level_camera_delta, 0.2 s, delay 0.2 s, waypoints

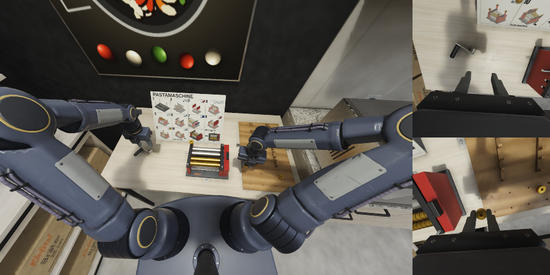R 197 625 278, 1 100 0, 97 -1 -25, 23. L -309 592 370, 0 100 0, 100 0 -8, 46. Base. Head -3 55. Camera 1596, 0 82 57, 100 0 0

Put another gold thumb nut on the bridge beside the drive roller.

R360460500500500501477 L500501499499500500500 B500500500 E500500
